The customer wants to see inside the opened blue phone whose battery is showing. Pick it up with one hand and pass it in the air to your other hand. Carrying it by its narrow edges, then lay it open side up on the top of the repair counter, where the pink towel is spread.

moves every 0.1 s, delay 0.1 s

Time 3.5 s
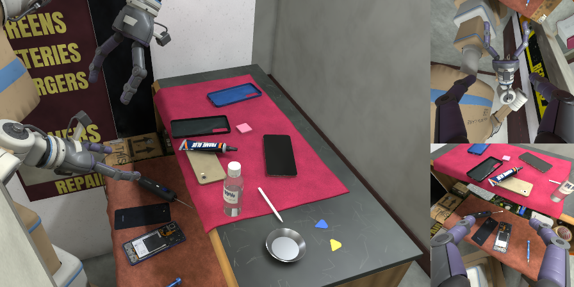C539 R449628391558562552567500425092t500446646i500554646e390597302 L450585398457579456571500430090t500554646i500447647e453524481

R501497501505513494500e486516504
R501497500504510494500e491509502
R500497499502507496500
R499498499501504498500
Re500500501
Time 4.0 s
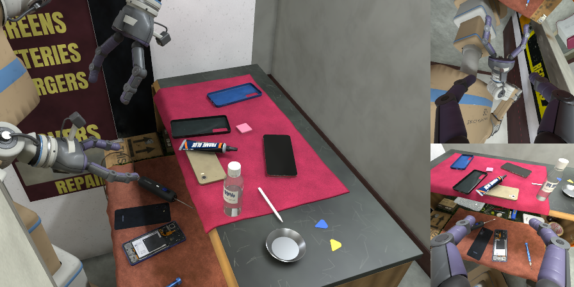C539 R451627391572554543551500414092t500446646i500554646e383605303 L450585398457579456571500430090t500554646i500447647e453524481

hold
hold
hold
hold
R498498500 L497498499
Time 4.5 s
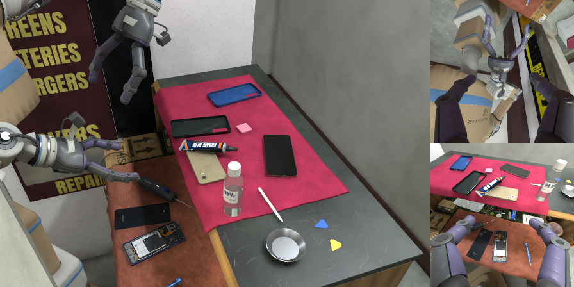C539 R451627391573553543551500414092t500446646i500554646e383605304 L450585398457579456571500430090t500554646i500447647e453524481

R497497499 L497497499
hold
hold
hold
R499500500 L498500500
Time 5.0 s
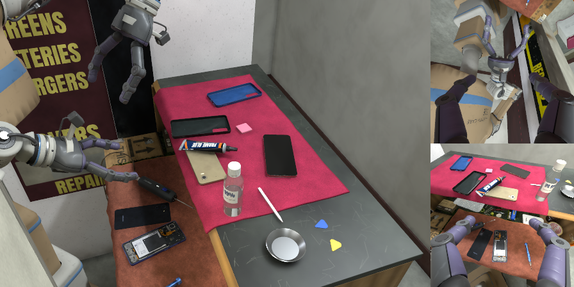C539 R450627391573553543551500414092t500446646i500554646e383605303 L450585398457579456571500430090t500554646i500447647e453524481

R499503500e500504501 L498503499e498501500
R498507500e500509501 L498507499e497502499
R498512500e500514501 L498512499e496506499
R498517500e500519501 L498516500e496511499
R498522499e500522500 L498521500e497515499
